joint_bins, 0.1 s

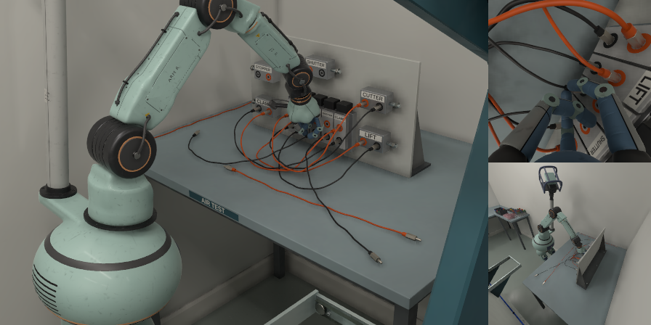R joints 3 29 97 31 25 -27, 598 22 71, 39 19 -90, 92 -8 39, 16, tips 0 28 100, 9 -1 143, -10 -1 143. Torso joints 249. Base. Camera -644 -1115 778, 59 68 -43, 74 -67 -4

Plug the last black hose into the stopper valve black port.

128 129 128 131 126 125 2 128 128 128 128 128 128 128 128 128 128 128 128 128
